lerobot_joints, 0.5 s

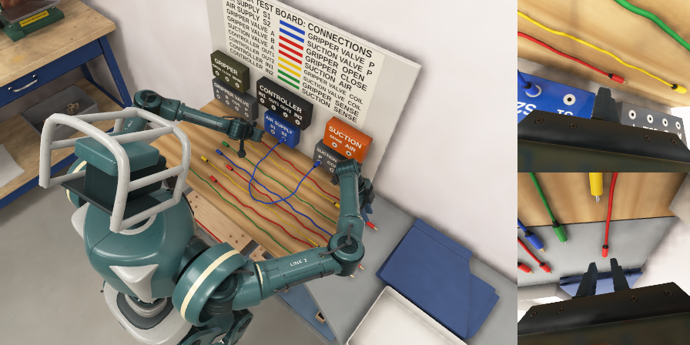R joints 82 34 -92 66 -121 93 -66, 595 -345 65, 9 -49 -87, 98 17 1, 25. L joints 87 32 -107 87 43 -62 88, 635 180 59, 66 15 -74, -22 98 -1, 0. Torso joints 405. Base. Camera -78 -468 1105, 44 40 -81, 66 -75 -1
{"right_j1.pos": 82.0, "right_j2.pos": 33.9, "right_j3.pos": -92.1, "right_j4.pos": 66.2, "right_j5.pos": -121.1, "right_j6.pos": 92.9, "right_j7.pos": -65.7, "right_grip.pos": 22, "left_j1.pos": 86.8, "left_j2.pos": 31.5, "left_j3.pos": -106.9, "left_j4.pos": 87.0, "left_j5.pos": 42.6, "left_j6.pos": -62.0, "left_j7.pos": 88.1, "left_grip.pos": 0, "t1.pos": 404.9, "forward.pos": 0.0, "left.pos": 0.0, "turn_left.pos": 0.0}

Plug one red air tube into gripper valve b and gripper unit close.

{"right_j1.pos": 80.9, "right_j2.pos": 33.3, "right_j3.pos": -92.4, "right_j4.pos": 63.4, "right_j5.pos": -121.0, "right_j6.pos": 92.4, "right_j7.pos": -65.1, "right_grip.pos": 22, "left_j1.pos": 85.5, "left_j2.pos": 30.7, "left_j3.pos": -107.2, "left_j4.pos": 85.2, "left_j5.pos": 41.0, "left_j6.pos": -61.6, "left_j7.pos": 88.8, "left_grip.pos": 0, "t1.pos": 404.9, "forward.pos": -0.1, "left.pos": 0.0, "turn_left.pos": 0.0}
